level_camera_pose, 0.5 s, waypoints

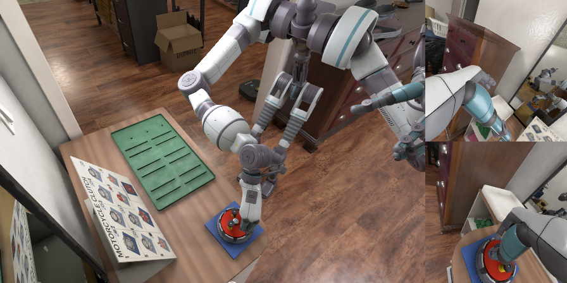R 164 805 364, -1 100 -3, -21 -3 -98, 13, tips 23 35 153, 23 82 155, 8 54 93. L 383 342 380, -82 54 -19, -17 9 98, 119, tips 21 14 152, 30 -130 154, 6 -130 154. Base. Camera 899, 4 73 68, 100 -5 0
R541701341499600497479497402013t500500500i500500500m500500500 L596586345418554481483509598119t500500500i500500500m500500500 B500500500

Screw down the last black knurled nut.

R539702342501600496512496401012t498501500 L595585345418554481483509598119
